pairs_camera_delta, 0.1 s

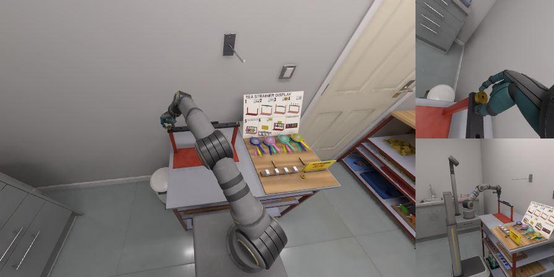R -208 -60 747, 0 67 74, -91 -31 28, 17, tips 6 19 105, 20 58 106, 5 38 59. Base. Head -8 47. Camera 1553, 0 -68 -73

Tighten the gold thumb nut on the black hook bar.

position x=+0 y=+0 z=+0 grip=-11 thumb thumb_x=-9 thumb_y=+9 thumb_z=+0 index index_x=+8 index_y=-8 index_z=+0 middle middle_x=+0 middle_y=+0 middle_z=-1
